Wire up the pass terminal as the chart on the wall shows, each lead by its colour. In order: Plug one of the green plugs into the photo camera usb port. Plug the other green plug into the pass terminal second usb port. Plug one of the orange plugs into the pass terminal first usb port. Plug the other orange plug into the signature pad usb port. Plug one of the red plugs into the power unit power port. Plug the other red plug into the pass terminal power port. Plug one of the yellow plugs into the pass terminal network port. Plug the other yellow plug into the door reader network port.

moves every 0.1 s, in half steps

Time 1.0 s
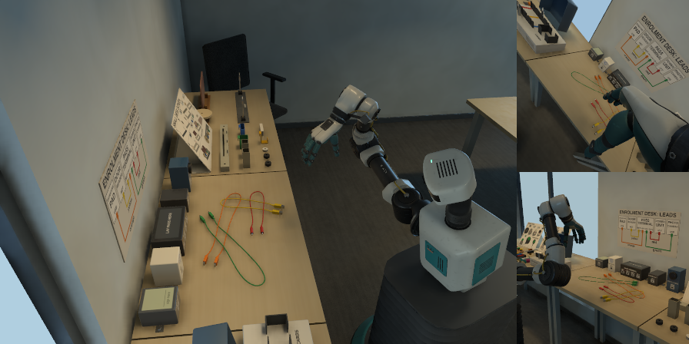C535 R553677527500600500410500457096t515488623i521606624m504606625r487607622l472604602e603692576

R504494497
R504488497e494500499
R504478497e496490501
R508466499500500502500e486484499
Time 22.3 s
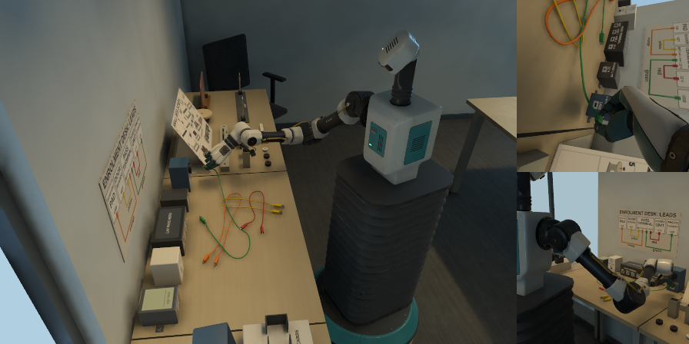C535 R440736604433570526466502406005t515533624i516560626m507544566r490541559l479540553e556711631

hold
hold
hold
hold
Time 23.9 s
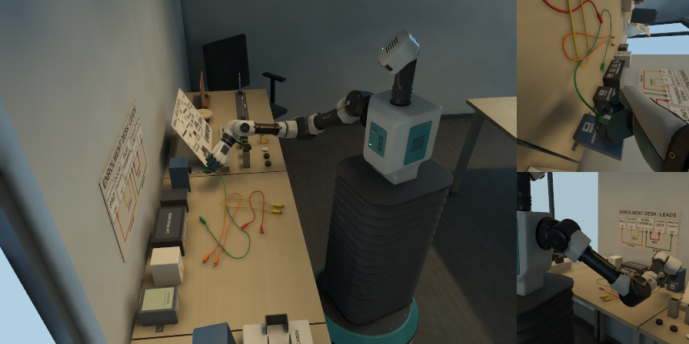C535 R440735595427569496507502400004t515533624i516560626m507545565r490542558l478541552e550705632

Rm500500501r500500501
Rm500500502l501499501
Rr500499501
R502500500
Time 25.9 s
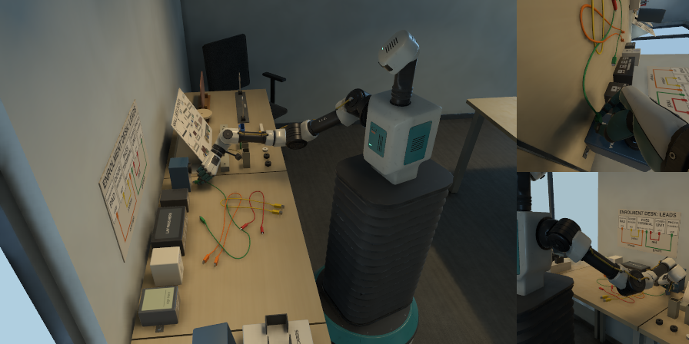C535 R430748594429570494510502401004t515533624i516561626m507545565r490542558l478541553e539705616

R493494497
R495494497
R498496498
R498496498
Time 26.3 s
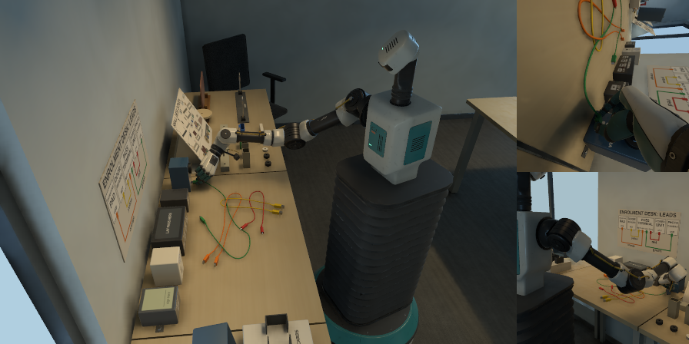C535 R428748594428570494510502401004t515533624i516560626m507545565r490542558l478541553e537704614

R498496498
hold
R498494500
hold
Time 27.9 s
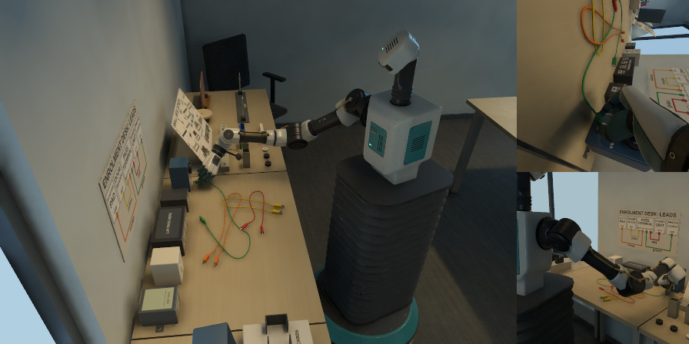C535 R431748594429570494510502401005t515532624i516560625m507544564r490542557l478541552e540706617

Rr500499502l501500502
Rt501507498i501493498l501500501
R500494498t501508498
R495492497500502500500m499500499r500501499
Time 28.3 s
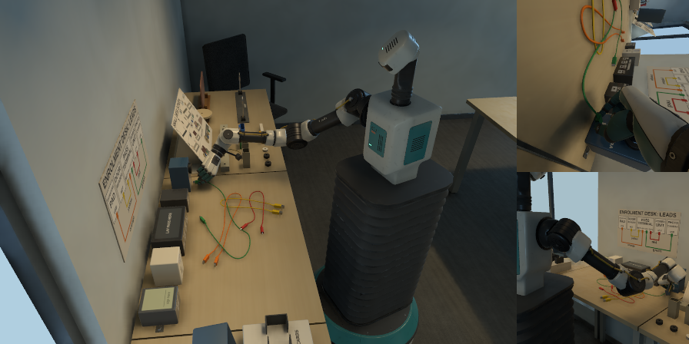C535 R430748594428570494510502401005t515532624i516560625m507544566r490542559l478541553e539706616

R493494497i501492498l500500499
R493496497
R495496497
R498494498
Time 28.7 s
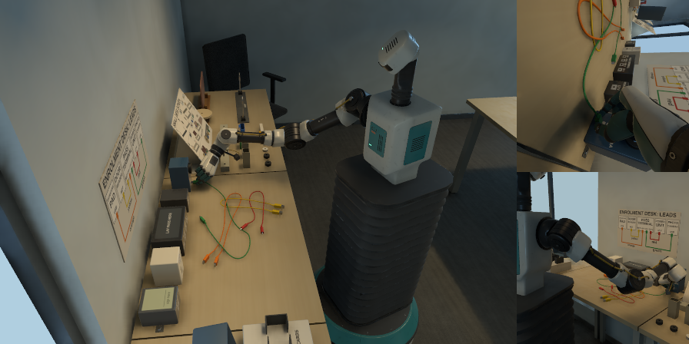C535 R428748593429570495509502400005t515533624i516560626m506544565r490542558l478541552e537704614

R498494498
R498496498
R498496498
R498494500
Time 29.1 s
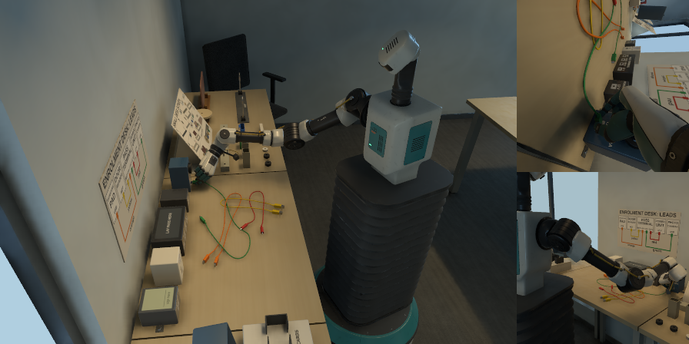C535 R427748593429570495509502400005t516533624i516560626m506544565r490542558l478541552e536704613

Rt500510498i501491497m500500499r500500499
Rt500511497i502489496l500501499
Rt500513497i502487496m500500498
Rt500514496i502486496r500501499
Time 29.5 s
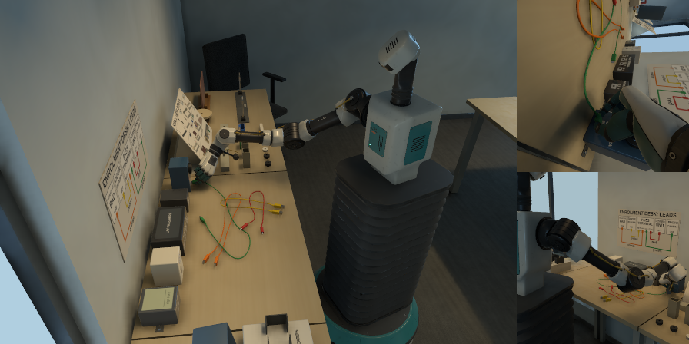C535 R427748594429570495509502400004t516533624i516560626m506545564r490542557l478542552e536703613

R502496500t500516495i502485495
R506496499t500514495
R512496500i502486495m500501500
R518496501t501511497i502488496r500500499
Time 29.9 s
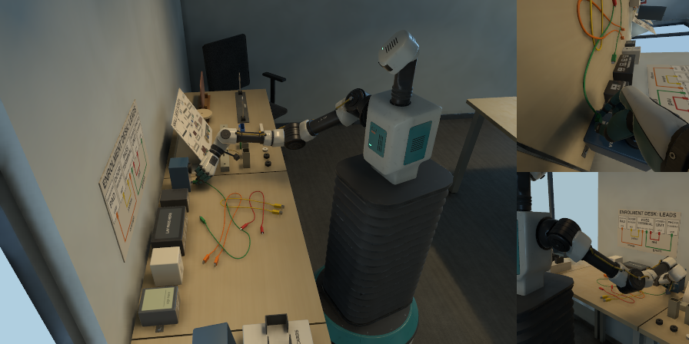C535 R428748594429570495509502400004t515533624i516560626m506545563r490543556l478542551e537704614

R521496503t500507498i501493498
R516494499t501506498i501494498m500499501r500499501
Rm500499502r500499502l501499501
Rm500499503l501499502
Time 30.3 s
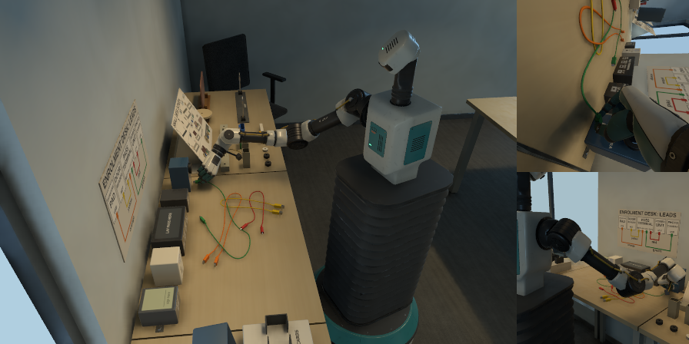C535 R431748594429570495509502400005t515532624i516560626m506544564r490542557l478541552e540706617

Rt501506499r500500502
R504494499
R516480499
R528466499
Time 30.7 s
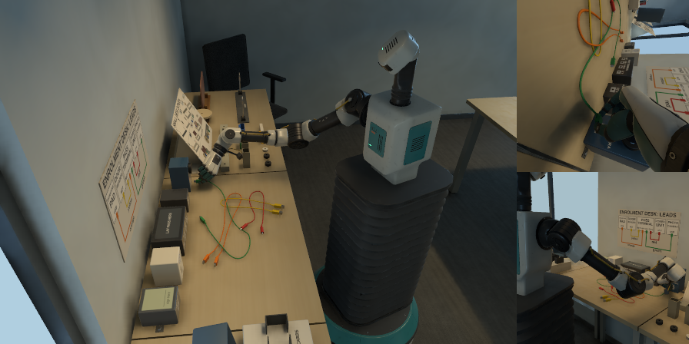C535 R432746594429570495509502400005t515532624i516560626m506544566r490542559l478541553e541706618

R536456500
R538452498
R534456496
R530462495
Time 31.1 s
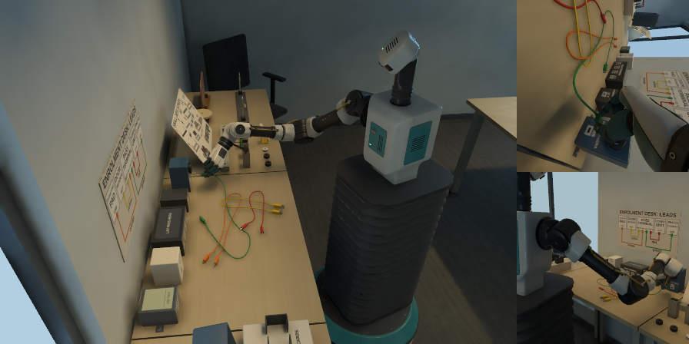C535 R439738593429570495509502400005t515532624i516560626m506544566r490542559l478541553e548706627

R520474497
R511484496
hold
hold
hold
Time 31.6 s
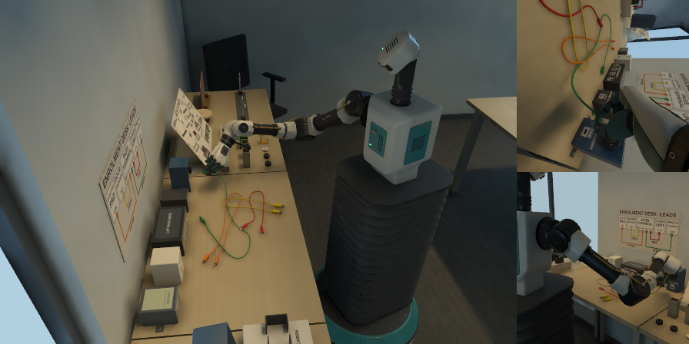C535 R441735593429570495509502400005t515532624i516560626m506544566r490542559l478541553e549705631

R490518500
R476540502500500498500
R468546501
R465540500t501508498m500500501
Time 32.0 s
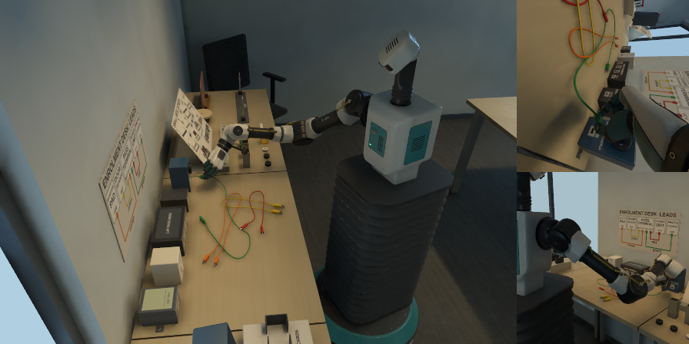C535 R436742593429571494509501400005t515532624i516560626m506544566r490542559l478541553e545707624

R469532499t501507498i501495498
R475520498t501508498i501493498
R488506500500500500500t501506498i501494498
hold
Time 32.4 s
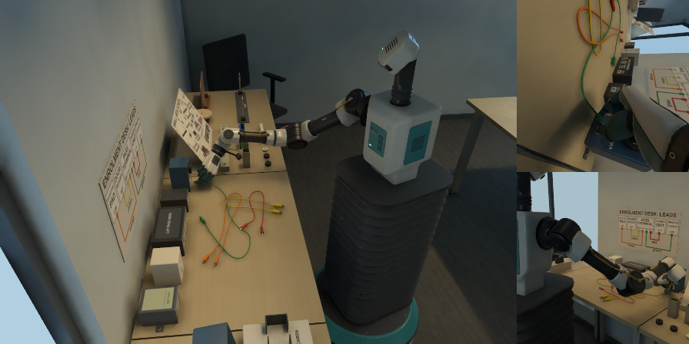C535 R431748593429571494510501400004t515533624i516561626m506544567r490542559l478541553e539706616

R504496499
Rt500506499r500499500
hold
hold
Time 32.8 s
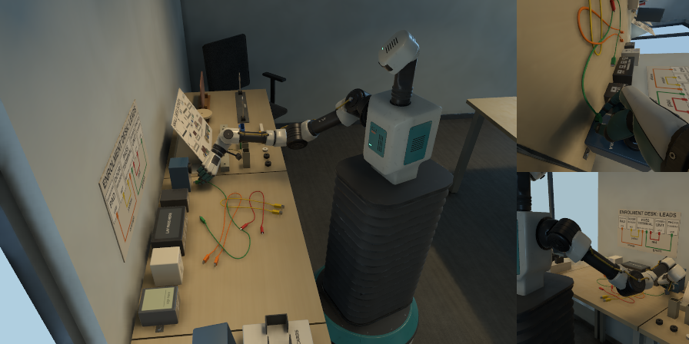C535 R431748593429571494510501400005t515532625i516560625m506544567r490541559l478541553e539706616

R498494500501500504500t501508498i501493499
R494494501501498506500i501492498m500500499r500501499
R492496499l500500499
R491496497m500500498
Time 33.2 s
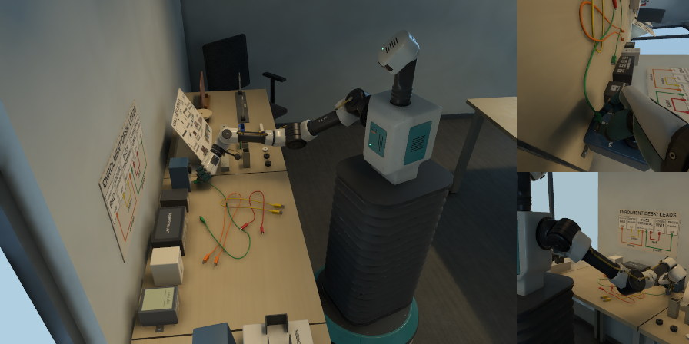C535 R429748594428569494510502401004t515533624i516560626m506544566r490542558l478541553e538705615

R493496497
R495494497
R498494498
R496494499t500509497r499500499
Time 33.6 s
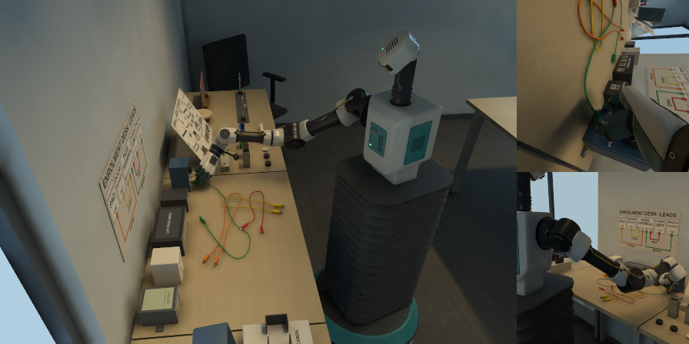C535 R427748594428569494510502401004t516533625i516560626m506544565r490542558l478541552e536704614

R496496499t500511496i501491497m500501499l500501499
R495496497500500502500t500513496i502489497r500501498
R496496499t500513496i502488496
R496494499t499514496i502486496m500500499
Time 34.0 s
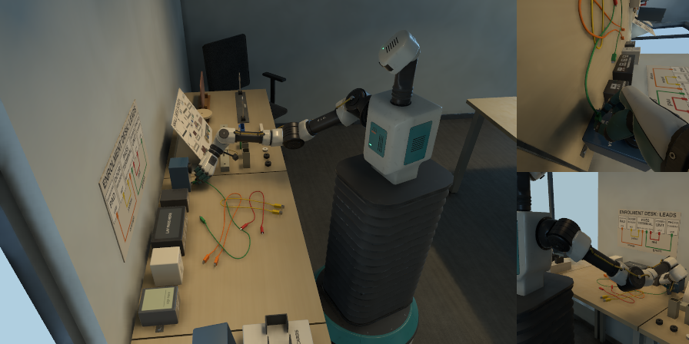C535 R427748594428569494511502401003t517534624i516559626m506545564r490543556l478542551e535703613

Rt499515495i502484494
hold
R500496500
hold
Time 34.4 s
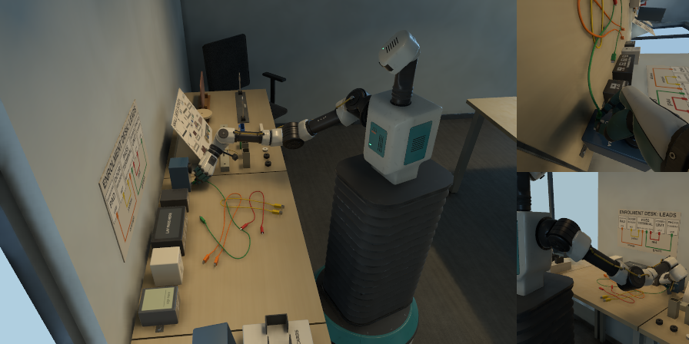C535 R426748593428569494511502401002t516535624i516559626m506545563r490543556l478542551e535703612

hold
R504494501t500513496i502485495
R511494502
R517494505t500512496i502487495
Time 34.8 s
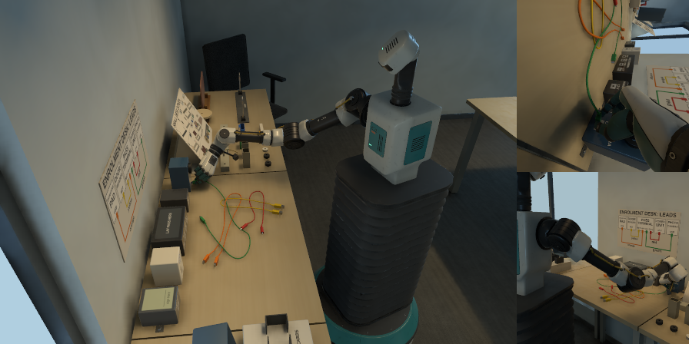C535 R427748594428569494510502401003t515534624i515560626m506545563r490543556l478542551e536703613

R521492503t500508498i501491497l500500499
R516492501t500505498i501494498l501500500
Rm500500501r500499501l501499501
Rt500506498m500499502r500499502l501499502
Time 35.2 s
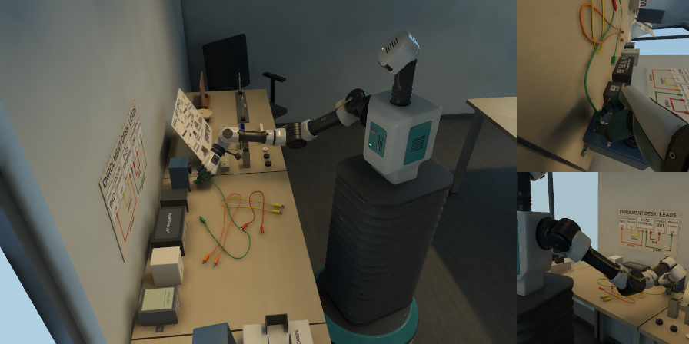C535 R429747594428569494510502401005t515533624i516560626m506545563r490543557l478541552e539705616

Rm500499503
R504496497498502502500i501493498
R504496497497508509500t501508498i501492498m500500501
R506498499497514517500
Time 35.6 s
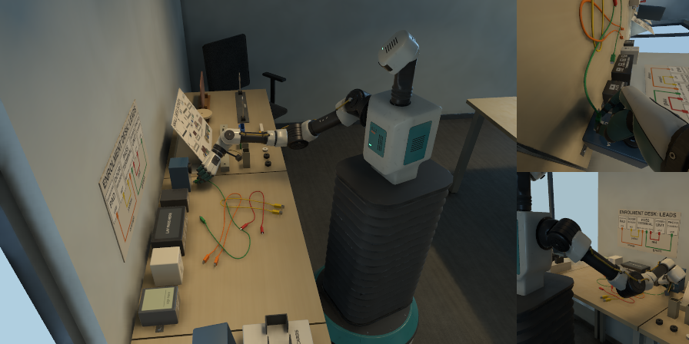C535 R429747594425566496507501400004t515533624i515561626m507544566r490542558l479541553e540706617

R506500499498518523500m500501499
R506500497498520525500t501508498i502491497r499500499
R503498495498520523500l500500499
R501498496497518521500t501510498i502489497m500500499l500501499
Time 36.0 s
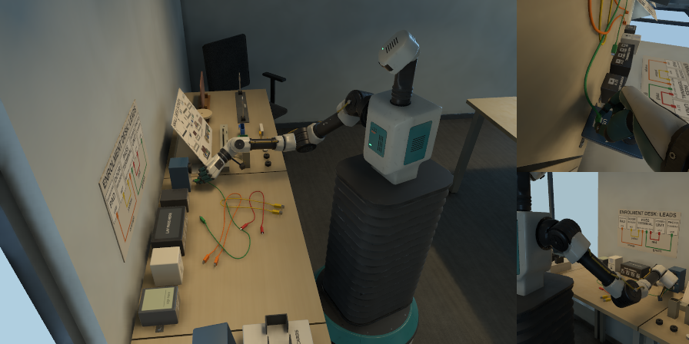C535 R429747594415553506492500400005t515533624i516560626m507545565r490542557l478541552e549713620

R497498496498512514500t501508498i501492498
R493498497t501510497i501491497m500500499r500501499
R491496497t501508498i500492498
R493496497
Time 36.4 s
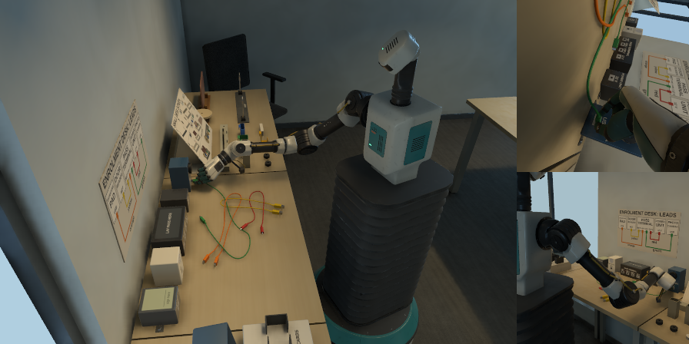C535 R427748594413549509489499401004t515533624i516560626m507545564r490543557l478542552e550715618

R498494498
R496494499t501509497
R494496499t501511497i502490497
R493496497t501512496i502489496
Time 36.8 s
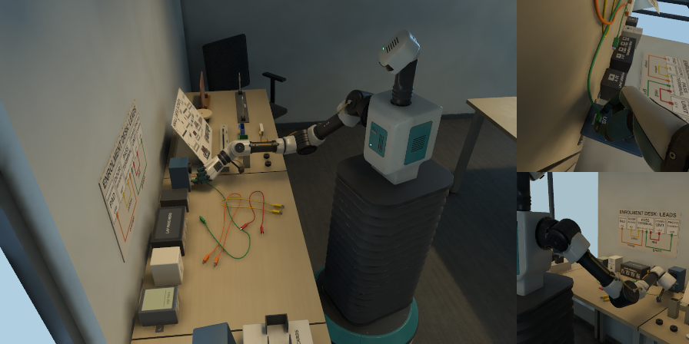C535 R427748594413549509489499401004t516533624i516560626m507545564r490543557l478542552e549714618

Rt500514496i502487495m500500499l500500499
R496496499t499515496i502486495r500500499
Rt500516495i503484494
hold
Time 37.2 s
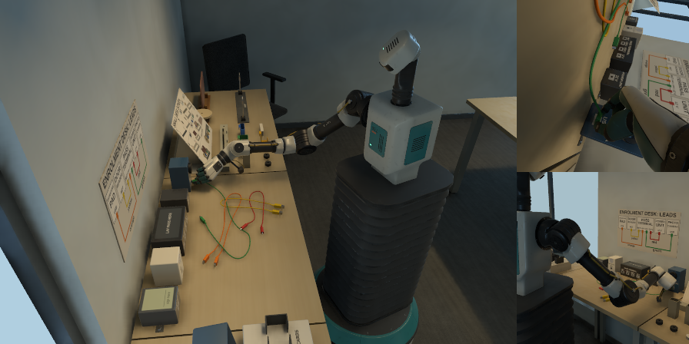C535 R426748594413549509489499401004t516534624i516560626m507545563r490543556l478542551e549714617

hold
hold
R504494499t499514495i501485495
R510494500
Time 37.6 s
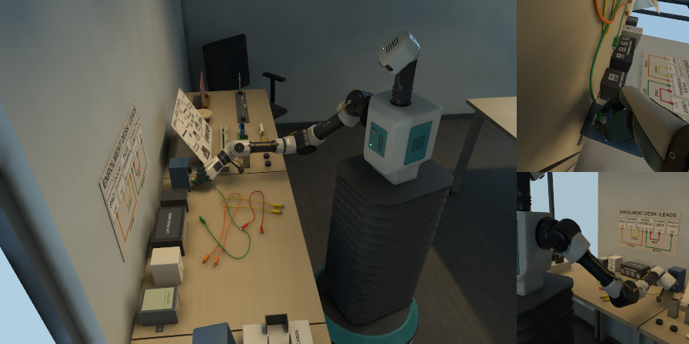C535 R427748594413549509489499401004t516534624i516560626m507545563r490543556l478542551e549714618

R514496502t499513496i501486496
R520496501t500508498i501490497
R516496499t500505499i501493498m500500501r500500501l501500501
Rt501505499m500500502
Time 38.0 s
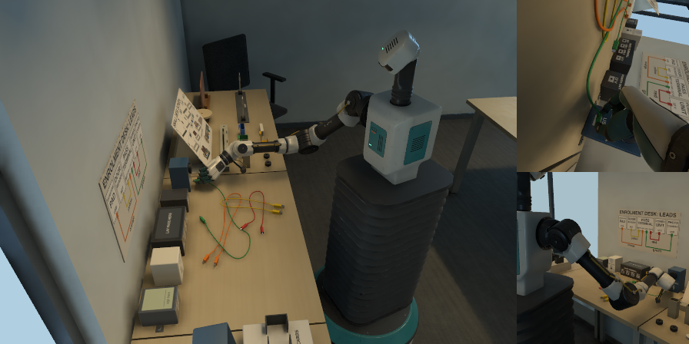C535 R429748594413549509489499401005t514533624i515560626m507545563r490543556l478542551e552715620

Rm500500503r500499502l501499502
Ri501494498r500499502
R506492499
R518480499500494502500
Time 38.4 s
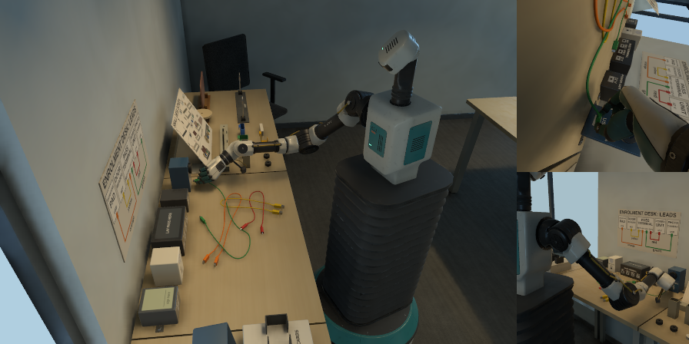C535 R430747594413549509489499401005t515532625i516560626m507545566r490542558l479541553e552715620

R531466501500488502500
R541454501500482500500
R543450501502480500500
R538454500502480500500t501508498i501492498
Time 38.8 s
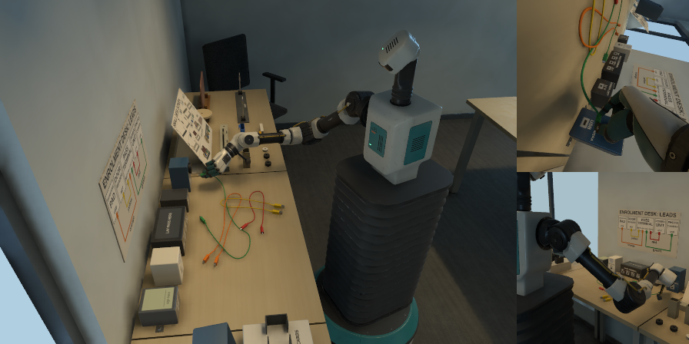C535 R438739594412548498502500400005t515532625i516560626m507545566r490542559l479541553e556710631

R530464499500482500500t501510497i501491497m500500499r500500499
R518476499500484500500t501511497i501490497r500501498l500501499
R510488498500486500500t501507498i501493498
Rt501506498i501494498r500501500
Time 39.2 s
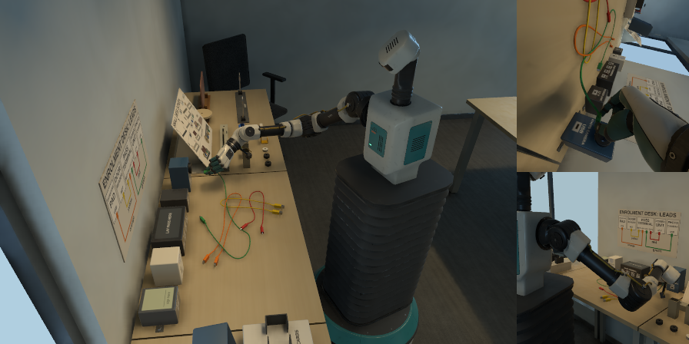C535 R441735594413548489512500401005t515533624i515561626m507545565r490543557l478542552e557705638

Rm500500501r500499501l501499501
R502496498500498498500r500499502
Ri501494499m500500502l501499502
hold
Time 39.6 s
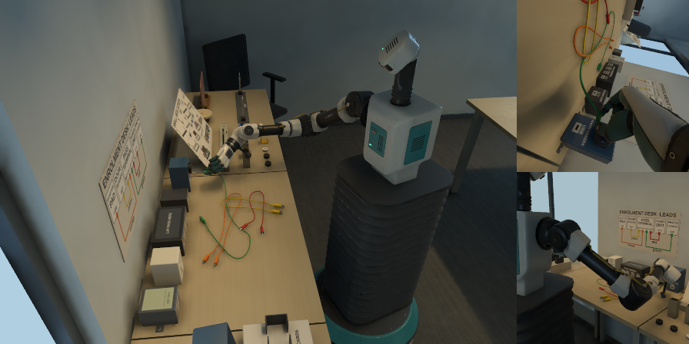C535 R441735594414549488513499401005t515533624i516561626m507544566r490542559l479540553e556704638

R502500500
R494518501
R484538503502498498500
R479546506502496498500
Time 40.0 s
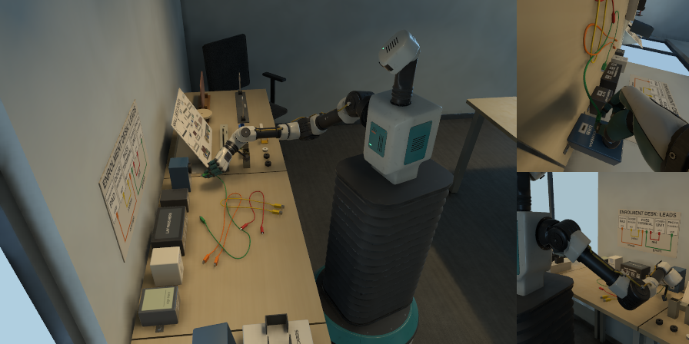C535 R438741594414550487515500401005t515533624i516561626m507545567r490542559l479540554e554706634

R477542506500496498500
R478532504500496498500t500505499i501493498
R482522501
R490508500
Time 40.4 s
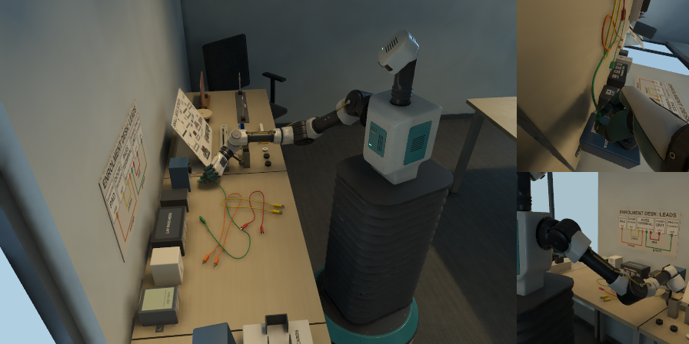C535 R433748595415551485517499401005t515533624i516561626m507545567r490542559l479540554e548707626

hold
hold
R504496499
Rt501507498i501493498
R498498500500496502500t501508498i501492498m500500499l500500499
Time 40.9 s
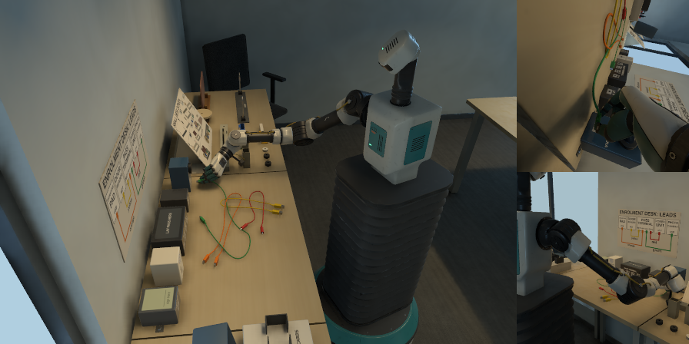C535 R433748595415551485517499401005t515533624i516561626m507545567r490542559l479540554e547707625

R492496501501494504500r500500499
R490496500m500500498l500501499
R494496499500498500500r500501499
R494494499
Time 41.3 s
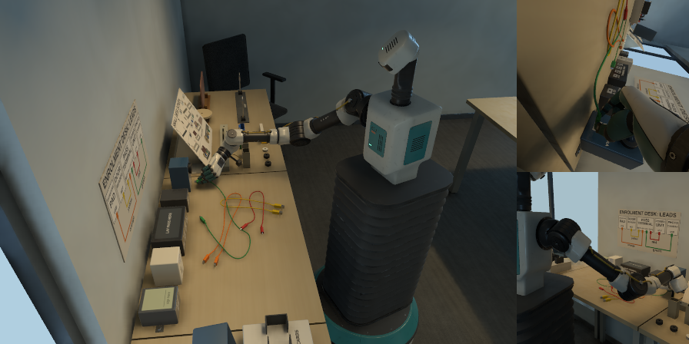C535 R431749595415550483520500402004t515533624i516561626m507545565r490542558l478541553e544706623

R496494499
R495496497
R498496498
R498494498
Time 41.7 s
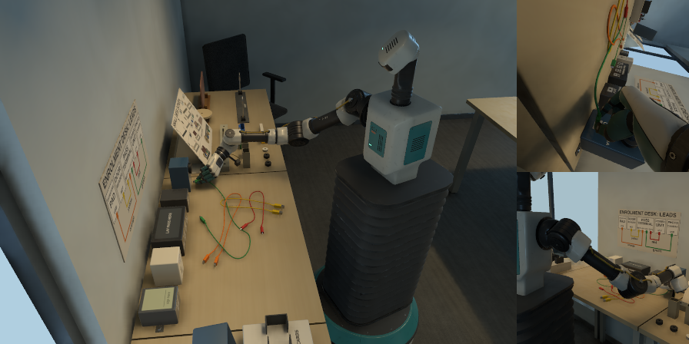C535 R429749595415550483520500402004t515533624i516561626m507545565r490543558l478541553e542705621

R498494498
hold
R500496500
hold
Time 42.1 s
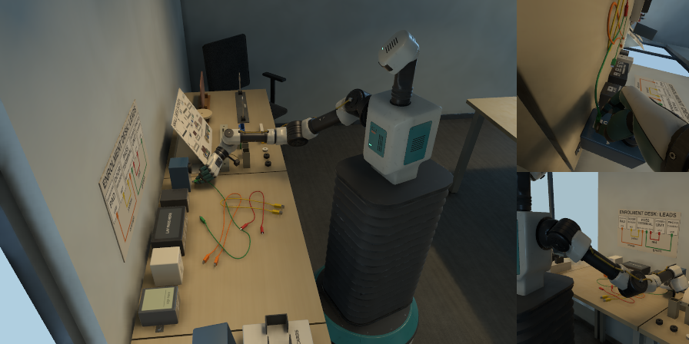C535 R428749596415550483520500402004t515533624i516561626m507545565r490543558l478541553e540705620

hold
hold
hold
hold
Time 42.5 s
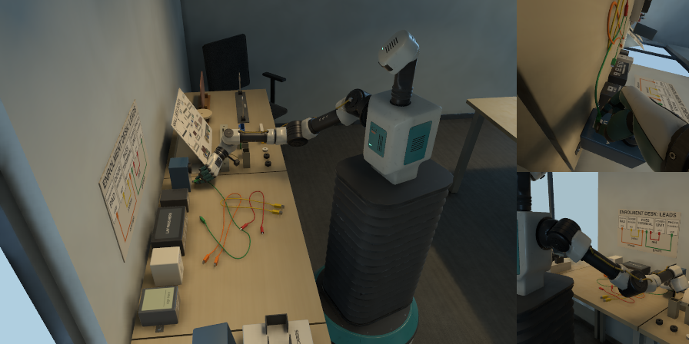C535 R428749595415550483520500402004t515533624i516561626m507545565r490543558l478541553e540704620

R506494499
hold
hold
hold
hold
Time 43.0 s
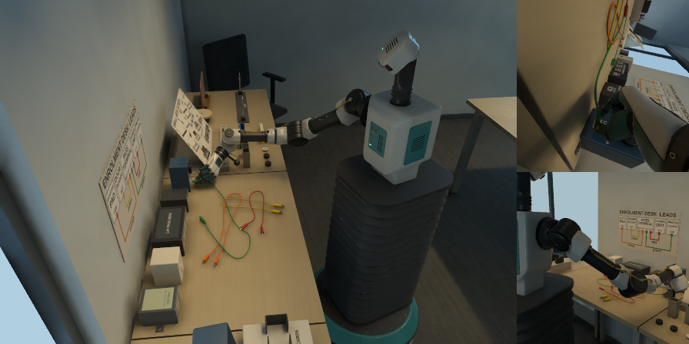C535 R428748596415550483520500402004t515533624i516561626m507545565r490543558l478541553e541705620

hold
hold
hold
hold
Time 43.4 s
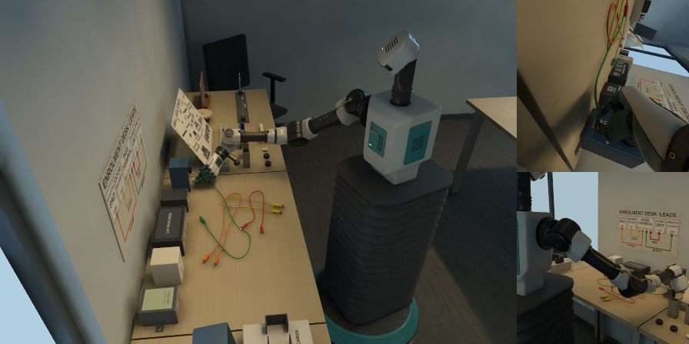C535 R428748596415550483520500402004t515533624i516561626m507545565r490543558l478541553e541705620

hold
R508494499
R514494500
R518494501t500506498
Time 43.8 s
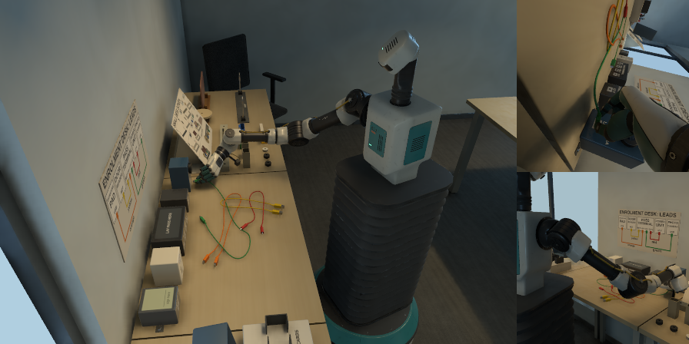C535 R429748596415550483520500402004t515533624i516561626m507545565r490543558l478541553e542705622

R520494499i501493498m500500501
R516496499r500499500
Rt500506499
Rr500499501l500499501
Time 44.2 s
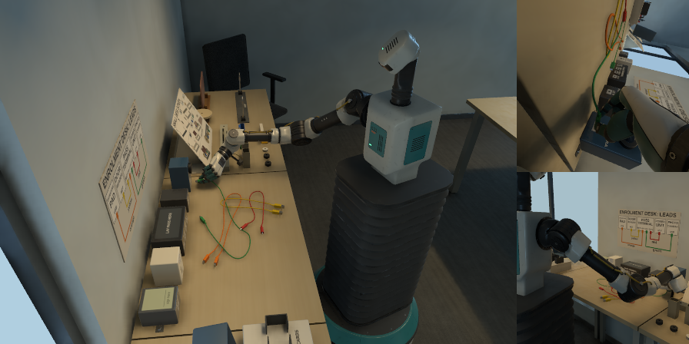C535 R432748596415550483520500402005t515533624i516560626m507545566r490542558l478541553e545706624

R502494498
Ri501494498m500500501
Rt501507498i501493498
R500496500500494502500t501508498i501492498
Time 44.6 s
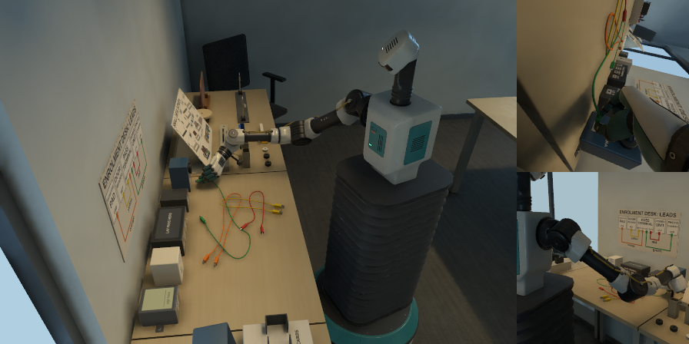C535 R432748595415550483520500402005t515532625i516560626m507544566r490541559l478540554e545706624

R496496501498490502500m500500499r500501499l501501499
R496494499498492502500i501492497
R495496497
R495494497
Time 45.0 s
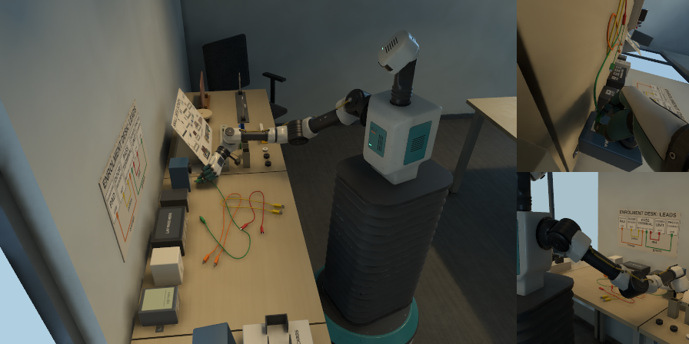C535 R430748595415548478525499403005t515533624i516560626m507545566r490542558l479541553e541704622

R495494497
R498496498
R498496498
R498496498
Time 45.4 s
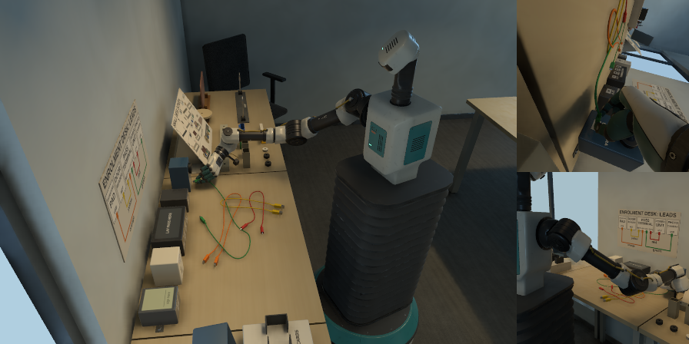C535 R429748595415548478525499403005t515533624i516560625m507545566r490542558l479541553e539703620

R498496498
R500494498
R500494500
hold
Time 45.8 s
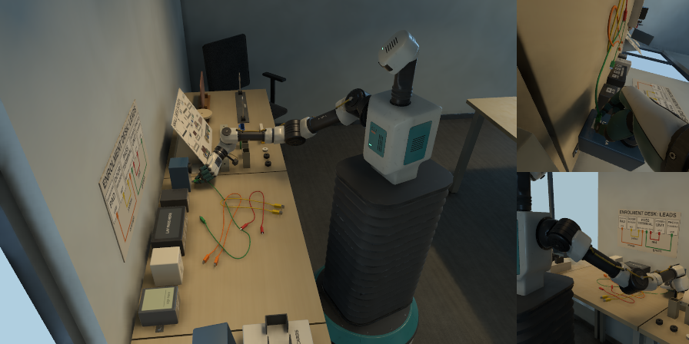C535 R428748595415548478525499403005t515533624i516560625m507545565r490542558l479541553e538702619

hold
hold
hold
hold
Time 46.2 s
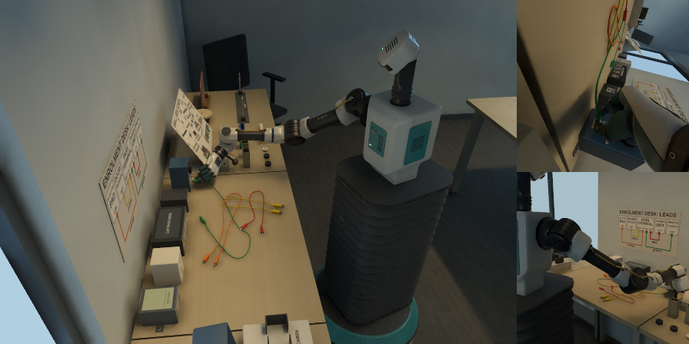C535 R428748595415548478525499403005t515533624i516560625m507545565r490542558l479541553e538702619

hold
hold
hold
hold
